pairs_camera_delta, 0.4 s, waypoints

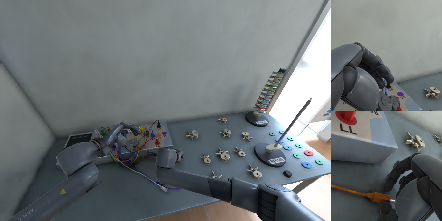R 40 275 734, 1 80 60, 48 -53 69, 8, tips 17 29 108, 25 63 109, 6 44 75, -13 40 67. L -122 110 563, 68 35 65, 8 84 -54, 22, tips 16 -28 124, 25 -66 125, 6 -67 124, -13 -40 66. Base. Camera 668, 0 -80 -61

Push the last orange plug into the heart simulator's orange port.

R: position x=+0 y=+4 z=+5 rotation rx=+0.2 ry=+0.0 rz=+0.1 grip=-8 thumb thumb_x=+0 thumb_y=+4 thumb_z=+0 index index_x=+0 index_y=-5 index_z=+0 middle middle_x=+0 middle_y=+0 middle_z=+0 ring ring_x=+0 ring_y=+0 ring_z=-1 | L: position x=-8 y=-1 z=-4 thumb thumb_x=+0 thumb_y=+0 thumb_z=+0 index index_x=+0 index_y=+0 index_z=-1 middle middle_x=+0 middle_y=+0 middle_z=+0 ring ring_x=+0 ring_y=+0 ring_z=+0
